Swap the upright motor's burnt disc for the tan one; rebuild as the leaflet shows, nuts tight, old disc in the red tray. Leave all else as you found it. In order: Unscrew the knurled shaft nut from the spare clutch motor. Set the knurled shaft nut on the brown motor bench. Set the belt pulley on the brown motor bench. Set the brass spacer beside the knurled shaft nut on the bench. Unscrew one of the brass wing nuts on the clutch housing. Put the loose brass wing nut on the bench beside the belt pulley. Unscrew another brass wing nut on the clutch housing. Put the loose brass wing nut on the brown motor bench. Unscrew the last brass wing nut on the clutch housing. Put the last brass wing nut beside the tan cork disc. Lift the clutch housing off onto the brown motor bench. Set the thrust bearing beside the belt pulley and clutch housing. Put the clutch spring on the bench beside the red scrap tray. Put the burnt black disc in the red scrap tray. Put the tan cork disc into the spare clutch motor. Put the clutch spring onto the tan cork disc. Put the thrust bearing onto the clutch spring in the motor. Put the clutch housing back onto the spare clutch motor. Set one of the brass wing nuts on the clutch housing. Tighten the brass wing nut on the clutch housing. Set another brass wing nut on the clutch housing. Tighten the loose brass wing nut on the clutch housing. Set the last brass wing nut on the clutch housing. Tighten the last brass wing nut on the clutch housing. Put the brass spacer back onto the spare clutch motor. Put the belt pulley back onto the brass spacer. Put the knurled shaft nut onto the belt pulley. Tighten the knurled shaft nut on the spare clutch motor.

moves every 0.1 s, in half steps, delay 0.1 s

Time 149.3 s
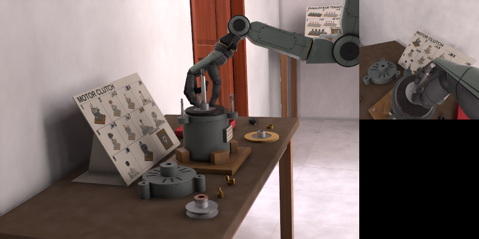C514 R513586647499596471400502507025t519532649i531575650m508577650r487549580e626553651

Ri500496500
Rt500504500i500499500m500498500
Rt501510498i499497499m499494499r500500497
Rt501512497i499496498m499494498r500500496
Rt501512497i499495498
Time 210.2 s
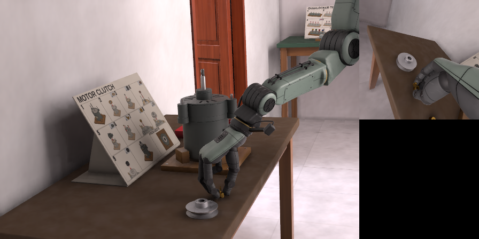C514 R518629571500600500402500479008t520542648i531570650m508567650r486550570e615549630

R493438521500502500500
R486426542500504500500
R479422558500506500500r500502499
R476424567500506500500
R473426571500506498500
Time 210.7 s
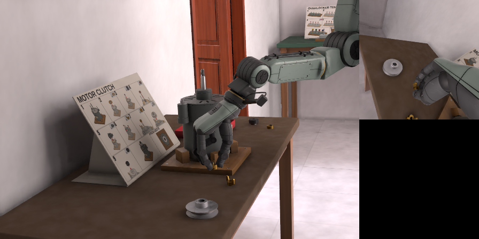C514 R514611581499600499402499482008t520542648i531571650m508567650r486551568e618550634

R471426570502508498500
R473428573502508498500
R473428573502506500500
R470430576502506500500
R470432578500508498500
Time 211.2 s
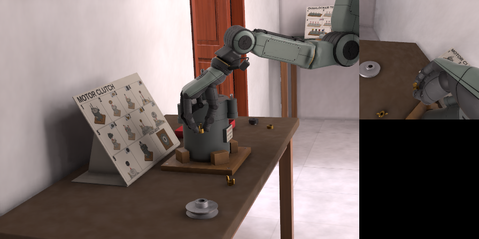C514 R507591601499600500401499488008t520542648i531571650m508567650r486552568e616551639

R470436578500508498500
R470438580502506500500
R470440580502506500500
R472444577500508500500
R476460565
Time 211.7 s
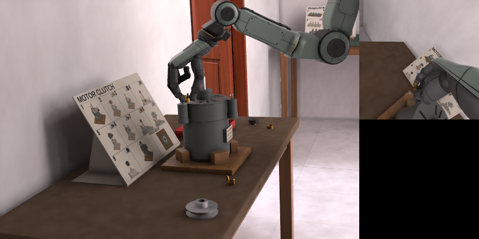C514 R499574623500600499400500495008t520542648i531571650m508567650r486552568e609549643

R480476552502504498500
R487504530502504498500
R494522513
R499520504
hold
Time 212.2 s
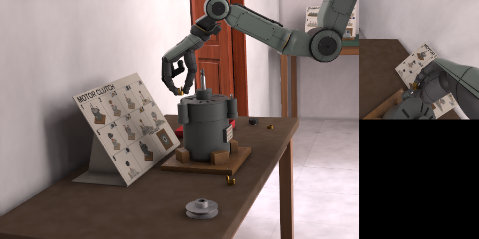C514 R495573633501600500400501498008t520542648i531571650m508567650r486552568e604547645

Rt500511497m499493497
hold
hold
hold
hold
R502500502
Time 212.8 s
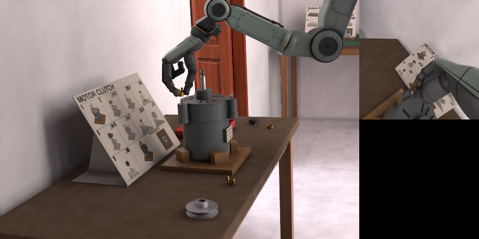C514 R495573633500600500400500498008t520542648i531570650m508566650r486552568e605548645

R503502505
R503504505
R502508502
R500510500
R500510498
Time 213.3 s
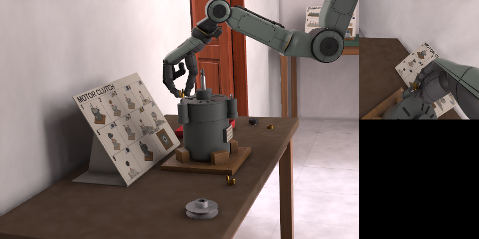C514 R496574634500600500400500498008t520542648i531570650m508566650r486552568e606548646

R500510498
R500512500
R502512502
R502510500
R500506500
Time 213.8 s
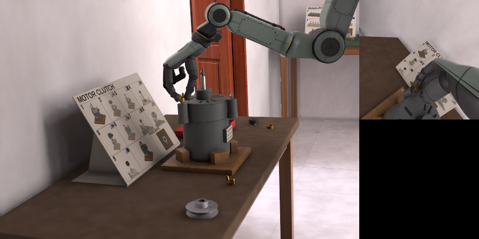C514 R496577633500600500400500498007t520542648i531570650m508566650r486552568e607548646

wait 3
Rt500506498i499496499m500497498
Rt500501500i500499500m500499500
R502500500t500499500i500501500m500501500
hold
Rt500499500i500501500m500501500
Rt500499500i500501500
R500500500t500496500i500505500m500504500
Rt500493500i500509499m500512499r500498505
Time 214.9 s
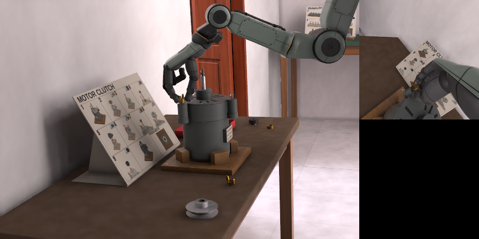C514 R496578633500600500400500498012t520539649i531573650m508568650r486552568e607548646

Rt500495500i500507500m500512499r500497508
Ri500502500m500506500r500497508
Rr500499506
Rr500500504
R497500493t500496500i500503500m500503500
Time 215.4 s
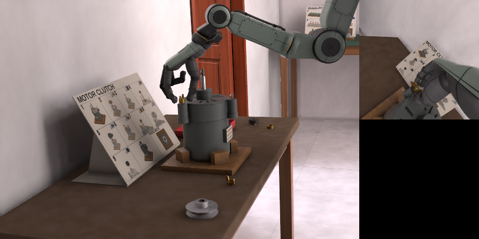C514 R496578633500600500400500498027t520534649i531579650m508579650r486549578e607548646

R489502482
R482502473
R480500475
R472498482r500499501
R465500491
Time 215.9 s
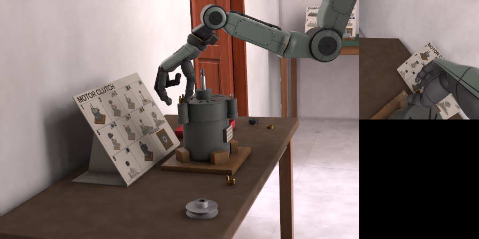C514 R491578628501600500400501498033t519530649i531582650m508582650r486549579e602546644

R461498504
R460498524
R472500540t500504500
R498500550t499505499
R525500548t497504499
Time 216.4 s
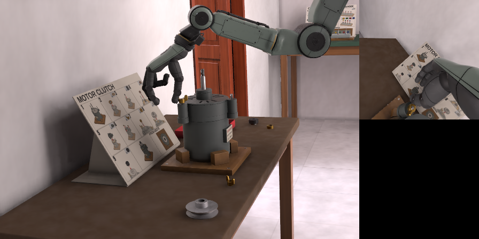C514 R483578634501600500400501498032t523531649i531582650m508582650r486548580e596544646

R548500530t496501500
R554502502t496498500
R547502471t497496501
R526502451t499495501
R496502447t501495501
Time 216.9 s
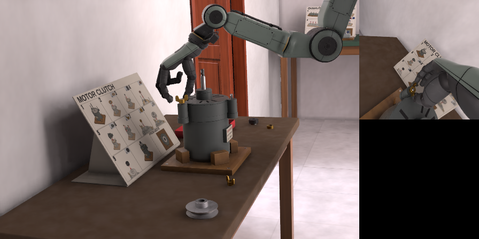C514 R494578635500600500400500498030t516533648i531582650m508582650r486548580e605548646

R470500457t503496501
R453500479t505499500
R449500504t505502500
R459498532t504505499
R481498548t502506499
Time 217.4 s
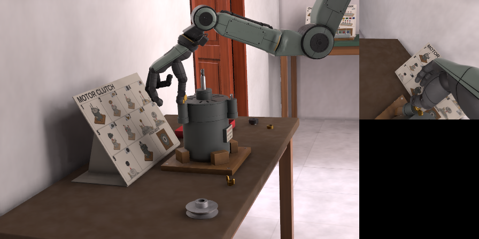C514 R485578629501600500400501498039t521525649i531582650m508582650r486548580e598544643

R510498552t499506499
R536500542500500502500t497504499
R552502520t495501500
R554504492t495497500
R540504464t497495501
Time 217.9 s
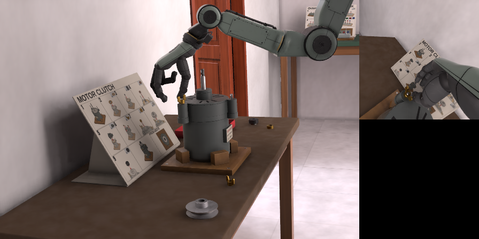C514 R490578638500600500400499498028t520535648i531582650m508582650r486548580e601546647

R516502450t499495501
R487500450t501495501
R465500462t504497501
R449500486
R451500515t505503500
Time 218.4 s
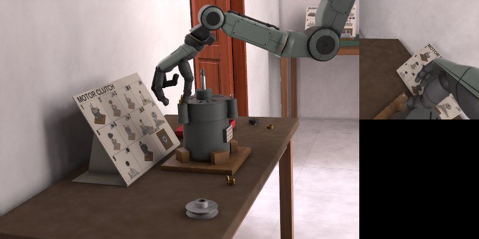C514 R489578627500600500400500498038t517525649i531582650m508582650r486548580e602546644

R468500540t503505499
R492500551t501507499
R519498549t498506499
R541500535t496503500
R553502508t495499500
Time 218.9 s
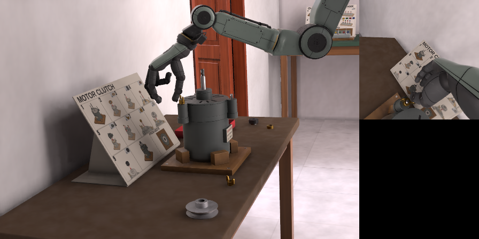C514 R487578638500600500400500498028t522535648i531582650m508582650r486548580e600545647

R549504481t496497501
R530504464t498495501
R510502461t500495501
R493500467t502495500
R487500478t503497500
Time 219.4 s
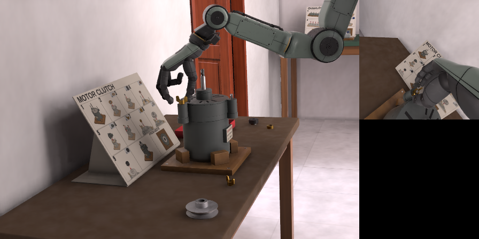C514 R493578631500600500400500498035t515529649i531582650m508582650r486548580e605547645

Rt504500500
Rt505502500
Rt505503500
Rt505504500
Rt504505500
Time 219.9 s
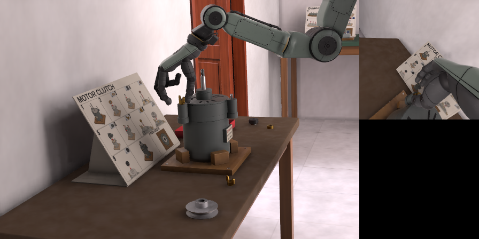C514 R492578630500600500400500498037t519527649i531582650m508582650r486548580e604547644

R494500497t504505500
R491500495t503505500
R491500495
R488500496
R488500498t501504499
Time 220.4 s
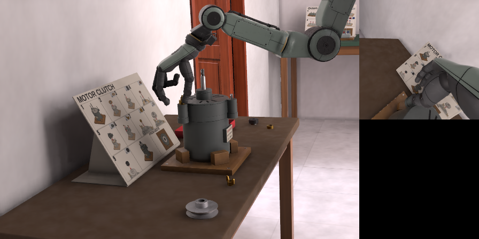C514 R490578629500600500400500498035t521529649i531582650m508582650r486548580e602546644

R488500500t501505499
R488500500
R488500502t500506499
R487500504
R487500506t499507498
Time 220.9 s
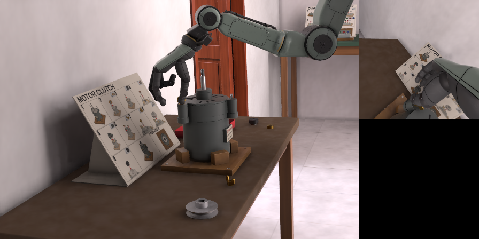C514 R488578629500600500400500498035t521528649i531582650m508582650r486548580e600545644

R486498510
R488498510t498507498
R490498513t497507498
R490498513t495508498
R488498514t494509498
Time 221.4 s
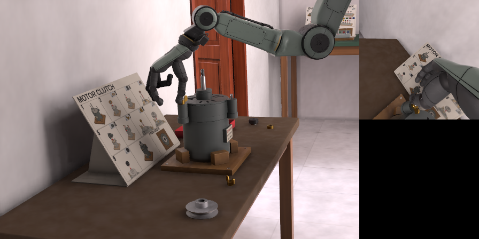C514 R486578630500600500400500498037t525527649i531582650m508582650r486548580e598545644

R487498516t492510498
R500500500t491512498
Rt489513498
Rt490512497
hold
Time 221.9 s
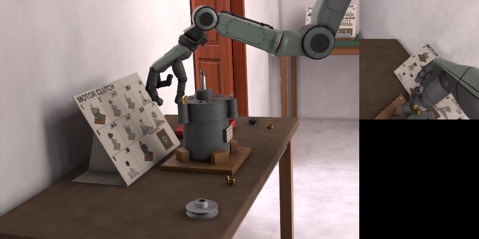C514 R486578630500600500400500498034t522530649i531582650m508582650r486548580e598545644

Rt491510497
hold
R495496505t491510498
R498492500
R498480500
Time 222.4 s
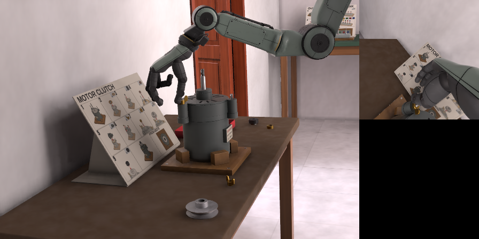C514 R486578629500600500400500498033t519531649i531582650m508582650r486548580e598545644

R498464502t493508497
R500450502
R506448499500496500500t496500499
R518466487500492500500t505493502i500499500
R532498473500488498500t507492502
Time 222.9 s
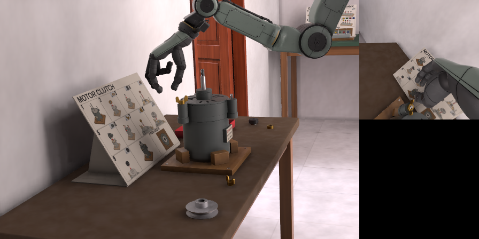C514 R488567628499600500400499496026t514537647i531582650m508582650r486548580e597544643

R546530460500484498500t505494502m500499500
R556548452500480500500
R560558450500478500500
R558564452500478500500
R556568454500478500500
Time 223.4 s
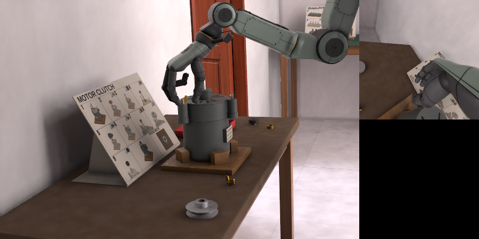C514 R501578616500600500402500479032t519531649i531581650m508581650r486548580e608548643

R553572455500478500500
R553574457500476500500
R555574456498476500500
R553570455498478500500i500499500
R553572457500478500500
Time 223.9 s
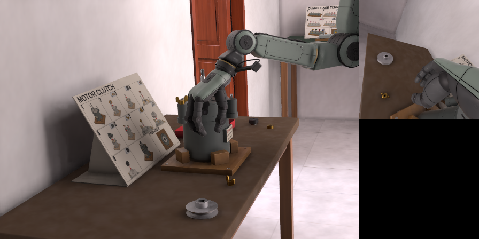C514 R517600602500600501410500456031t519531649i531581650m508581650r486548580e624553644

R548572461500480500500
R540570466498484500500
R526560478498488500500
R514548490
R505530497
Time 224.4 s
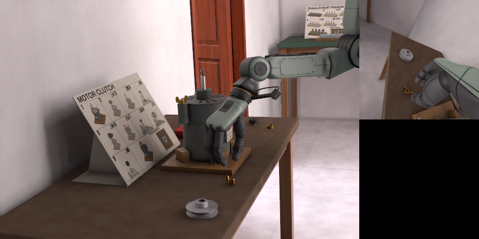C514 R526617595500600501417500444031t519531649i531580650m508581650r486548580e629553644

R502512500
hold
hold
hold
hold
R499514494500504500500
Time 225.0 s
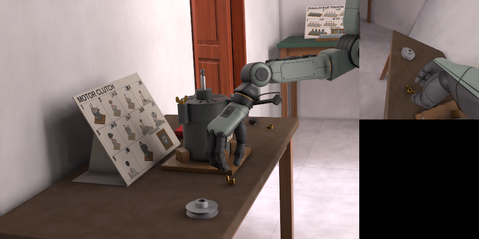C514 R527620594500600500417500444031t519531649i531580650m508581650r486548580e630553644

R498528488500508500500
R498536488498506500500
R499540494498504500500
R500536498500504500500
R500526500
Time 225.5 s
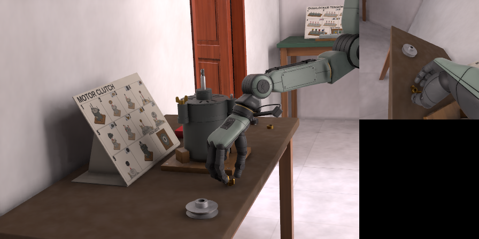C514 R526628592500600500414500449031t519531649i531580650m508581650r486548580e628553643

R500512500
hold
Rt501503500i500499500m500498500
Rt501506500i500496500m500495500
hold
Rt500506500i500496500m500495500
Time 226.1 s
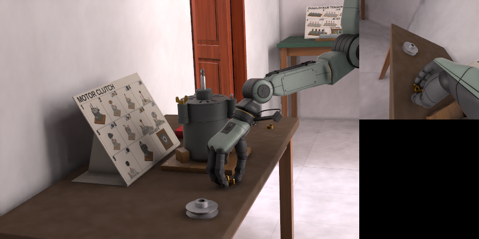C514 R526631592500600500414500449028t519532649i531579650m508579650r486548580e627553643

Rt500506500i500496500m500495500
Rt500506499i500496500m501495500
Rt500507499i500496500m501495500
Rt500506500i500496500m500495500
Ri500496500m500495500
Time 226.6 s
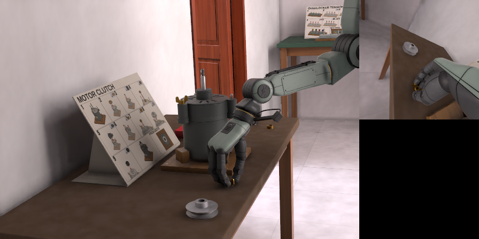C514 R526631592500600500414500449012t519540649i531572650m509571650r486548580e627553643

Rt500501500i500499500m500499500
Rt501506498i499498499m500497498r500500499
Rt501511496i499496498m499495497r500500496
Rt501515495i499494498m499494497
Rr500500496
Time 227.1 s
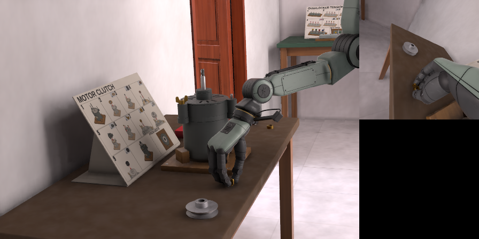C514 R526631592500600500414500449009t520542649i531571650m508569650r486548577e627553643

Ri499493498m500494498r500500497
Rr500500497
Rr500501497
R500498500t500512496r500501497
R500480500
